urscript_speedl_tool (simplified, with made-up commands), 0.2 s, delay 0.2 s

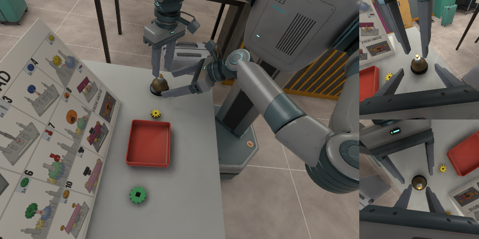R 8 451 518, 0 100 0, -68 0 -74, 46. L 46 502 506, -73 64 23, 30 0 95, 106. Base. Camera 553, 13 81 57, 99 -16 0

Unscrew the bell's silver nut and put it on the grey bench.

right: speedl(in_tool([-0.001, 0.000, 0.035, 0.00, 0.00, 0.00]), a=5)
right: rq_move(163)
left: speedl(in_tool([-0.002, 0.000, 0.038, 0.00, 0.00, 0.00]), a=5)
left: rq_move(44)
set_base([0.000, 0.000, 0.00])
